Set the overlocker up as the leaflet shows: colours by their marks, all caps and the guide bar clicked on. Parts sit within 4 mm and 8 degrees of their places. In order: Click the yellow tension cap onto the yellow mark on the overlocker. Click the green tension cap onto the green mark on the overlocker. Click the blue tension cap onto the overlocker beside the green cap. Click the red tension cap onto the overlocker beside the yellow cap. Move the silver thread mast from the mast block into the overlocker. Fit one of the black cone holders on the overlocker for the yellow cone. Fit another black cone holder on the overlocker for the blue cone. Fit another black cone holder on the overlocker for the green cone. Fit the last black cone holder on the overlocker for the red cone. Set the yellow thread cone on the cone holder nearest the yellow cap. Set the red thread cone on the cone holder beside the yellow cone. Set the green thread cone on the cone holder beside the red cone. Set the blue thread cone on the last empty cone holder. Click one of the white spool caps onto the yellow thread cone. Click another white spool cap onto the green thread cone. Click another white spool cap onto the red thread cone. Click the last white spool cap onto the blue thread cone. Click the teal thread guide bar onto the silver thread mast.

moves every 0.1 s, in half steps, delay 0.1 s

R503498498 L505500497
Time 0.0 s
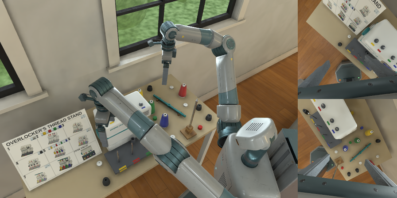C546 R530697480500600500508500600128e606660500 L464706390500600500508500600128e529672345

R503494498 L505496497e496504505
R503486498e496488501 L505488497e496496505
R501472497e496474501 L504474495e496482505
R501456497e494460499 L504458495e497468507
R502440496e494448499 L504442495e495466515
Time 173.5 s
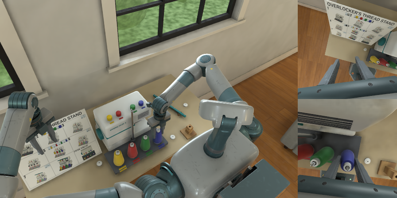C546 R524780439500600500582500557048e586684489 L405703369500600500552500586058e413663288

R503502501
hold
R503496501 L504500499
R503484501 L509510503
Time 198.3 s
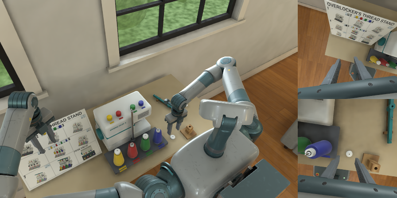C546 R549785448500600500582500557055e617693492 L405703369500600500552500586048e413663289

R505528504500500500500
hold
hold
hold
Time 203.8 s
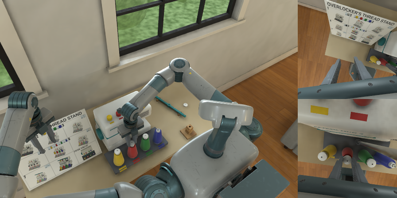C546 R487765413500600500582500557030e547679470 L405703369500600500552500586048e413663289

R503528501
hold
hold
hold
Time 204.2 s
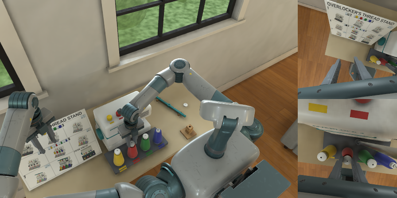C546 R487765413500600500582500557031e547679470 L405703368500600500552500586048e413663289

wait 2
R503516501
R503508501
R503502501
R503496501
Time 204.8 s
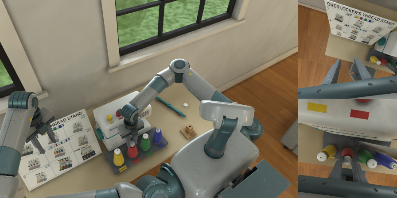C546 R487766413500600500582500557030e547680470 L405703369500600500552500586048e413663289

R503494501
hold
hold
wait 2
R502494499500500500518
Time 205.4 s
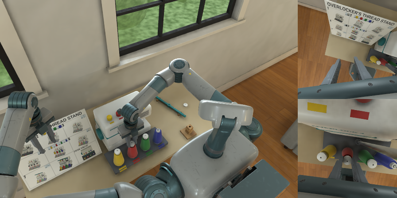C546 R487766413500600500582500557030e547679470 L405703369500600500552500586048e413663289

hold
hold
hold
R504492499
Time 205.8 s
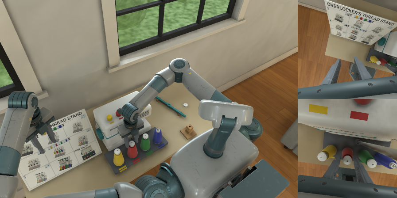C546 R487765413500600500582500557048e547679470 L405703369500600500552500586048e413663289

R506480498
R518462498
R534446494
R560440504
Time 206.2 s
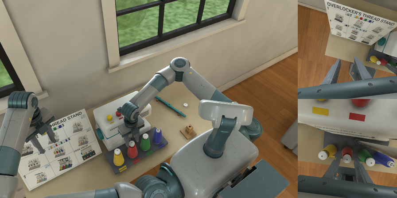C546 R488762413500600500582500557048e548678470 L405703369500600500552500586048e413663289

R588440521e570452538
R612450547
R621464569
R621480586
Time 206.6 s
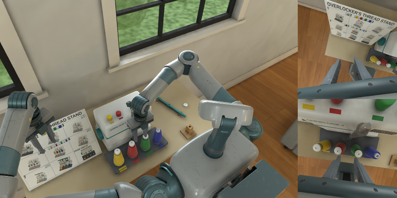C546 R501753417500600500582500557048e557670476 L405703369500600500552500586048e413663289

R617494598
R610504607500500500503e652508554
R607512612
R601520615
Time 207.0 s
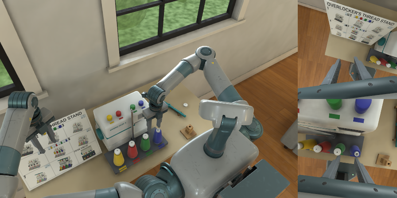C546 R520752435499600500582501557051e587670488 L405703369500600500552500586048e413663289

R598526617
R595534620501500497503e646532519
R590540620e638532510
R588546620e628534502
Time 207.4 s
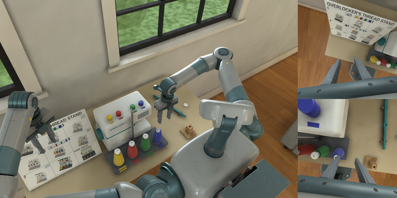C546 R535757454500600499582501557054e611675491 L405703369500600500552500586048e413663289

R581550621e618536497
R579556621e613538493
R577560622e601538489
R576566620e585540488
